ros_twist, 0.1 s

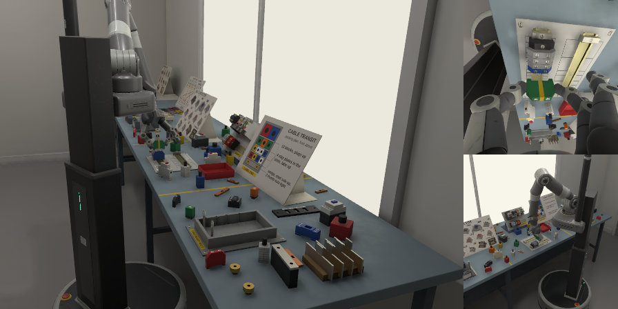R 309 104 98, -3 -35 -93, 91 -39 12, 49, tips 0 -38 175, 30 95 176, 0 35 177, -30 94 176. Base. Camera -832 -1390 608, 72 64 -29, 67 -74 3

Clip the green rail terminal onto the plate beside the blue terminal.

twist: {linear: {x: -0.003, y: -0.006, z: -0.113}, angular: {x: 0.00, y: 0.00, z: 0.00}}
gripper: {position: 0.034}
thumb: {thumb_x: 0.000, thumb_y: 0.000, thumb_z: 0.000}
index: {index_x: 0.000, index_y: 0.000, index_z: 0.000}
middle: {middle_x: 0.000, middle_y: 0.000, middle_z: 0.000}
ring: {ring_x: 0.000, ring_y: 0.000, ring_z: 0.000}
cmd_vel: {linear: {x: 0.000, y: 0.000}, angular: {z: 0.00}}
